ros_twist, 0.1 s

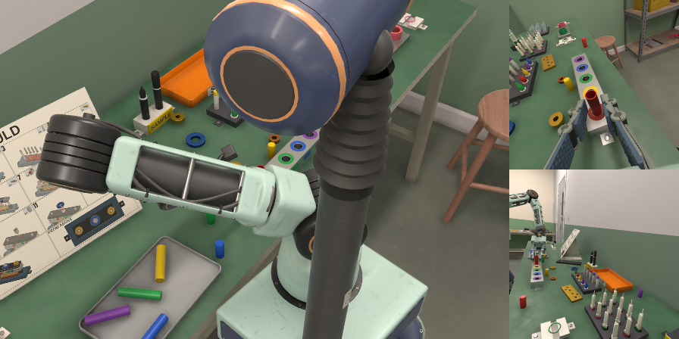R 342 -187 73, 1 -84 -54, -100 -1 0, 27. Base. Camera -313 525 1051, 48 -52 -70, -73 -68 1

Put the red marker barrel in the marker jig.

twist: {linear: {x: 0.000, y: 0.000, z: 0.000}, angular: {x: 0.00, y: 0.00, z: 0.00}}
gripper: {position: 0.030}
cmd_vel: {linear: {x: 0.000, y: 0.000}, angular: {z: 0.00}}
